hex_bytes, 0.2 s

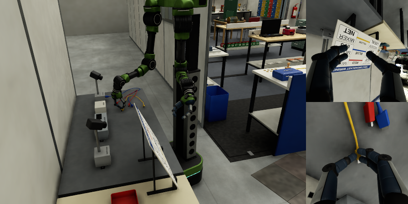R -296 872 1778, 28 96 -7, 94 -29 -20, 2, tips 0 -9 142, 12 9 144, -12 11 144. L 134 669 1230, -53 57 -63, 76 0 -64, 44, tips 0 31 145, 12 -30 146, -12 -30 147. Base. Camera 899, -1 42 91, 100 3 0

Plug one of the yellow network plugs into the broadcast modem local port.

7FA8188188717FB7FBE3A8007BA81B80083A81580082A815800800800800800800A6A800800800800800800800800800800800800
